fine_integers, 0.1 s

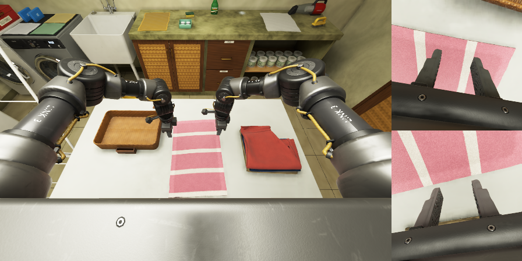R 548 -125 114, 1 0 -100, 100 0 1, 45. L 535 141 114, 0 1 -100, 100 0 0, 45. Base. Head 0 58. Camera 116 0 790, 53 0 -85, 0 -100 0
54820,-12540,11394,22130,22215,37,4509,53493,14080,11400,-22153,-22224,-146,4503,0,0,0,-8,10122

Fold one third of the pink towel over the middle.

54999,-12555,11290,22145,22223,14,4509,53663,14068,11302,-22138,-22217,-122,4503,2947,0,0,-6,10121
